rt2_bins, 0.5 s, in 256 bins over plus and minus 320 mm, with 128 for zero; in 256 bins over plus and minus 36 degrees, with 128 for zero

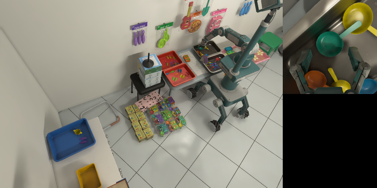R 633 -74 438, 24 -18 -95, -59 -81 0, 58. Base. Camera -776 1476 2307, 48 -25 -84, -42 -91 2

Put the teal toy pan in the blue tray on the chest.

0 130 126 120 128 128 128 45 128 128 128
